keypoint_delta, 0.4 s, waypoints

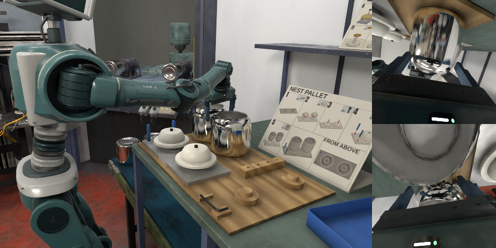R 143 352 1204, 0 96 28, -89 13 -44, 110. L 61 365 1340, 57 35 -74, 79 1 61, 110. Base. Camera 497, 0 31 95, 100 0 0

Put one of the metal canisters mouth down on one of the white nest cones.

R489526517501500500501500500 L511527484501497499502498498 B500500500
